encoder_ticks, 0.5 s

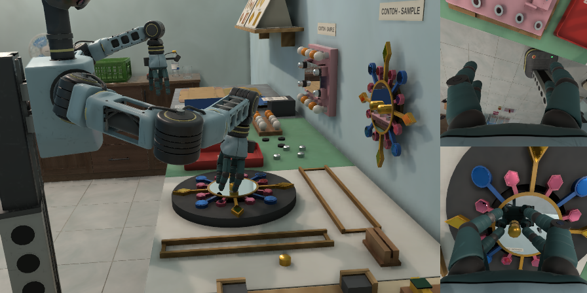R joints 69 55 -73 105 -90 99 151, 417 -228 60, -22 4 -97, 20 98 0, 32, tips 19 -24 131, 19 24 131, -19 23 130, -19 -24 130. L joints 152 84 -132 112 103 -106 118, 382 395 227, 0 0 -100, 0 -100 0, 112, tips 19 66 131, 19 -66 131, -19 -66 131, -19 66 131. Torso joints 710. Base. Camera 53 -1240 488, 31 90 -29, 94 -34 -4
2837,2676,1217,3247,1022,3178,3766,32,19,-24,131,19,24,131,-19,23,130,-19,-24,130,3782,3000,541,3325,3221,842,3390,112,19,66,131,19,-66,131,-19,-66,131,-19,66,131,710,0,0,2048

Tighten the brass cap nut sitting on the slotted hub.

2893,2648,1145,3286,912,3231,3067,32,19,-24,131,19,24,131,-19,25,131,-19,-26,130,3782,3001,541,3326,3221,842,3390,112,19,66,131,19,-66,131,-19,-66,131,-19,66,131,710,0,0,2048
